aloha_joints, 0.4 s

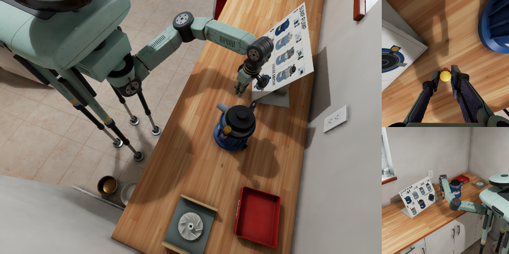R joints -72 106 77 87 74 104 4, 704 240 81, 0 0 -100, -38 -92 0, 25. Torso joints 618. Base. Camera 723 -331 798, -18 37 -91, 88 47 2
[-1.260, 1.856, 1.343, 1.511, 1.294, 1.809, 0.074, 0.21, 0.618, 0.000, 0.000, 0.000]

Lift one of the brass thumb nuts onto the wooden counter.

[-1.280, 1.798, 1.372, 1.566, 1.344, 1.769, 0.210, 0.17, 0.618, 0.000, 0.000, 0.000]
